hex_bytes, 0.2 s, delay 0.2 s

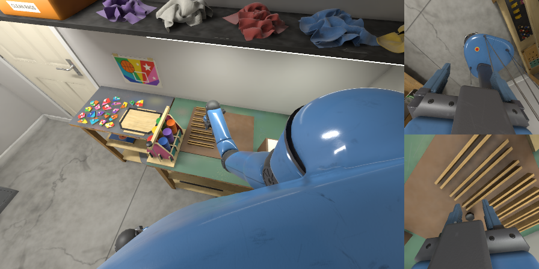R 56 807 538, 0 100 -1, -72 0 70, 48. L -261 856 -47, 0 100 0, 86 0 51, 94. Base. Head -28 58. Camera 1741, 0 85 53, 100 0 0

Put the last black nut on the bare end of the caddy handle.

6CB7AE8817FB8058397C3800800800800800800000800800800800800
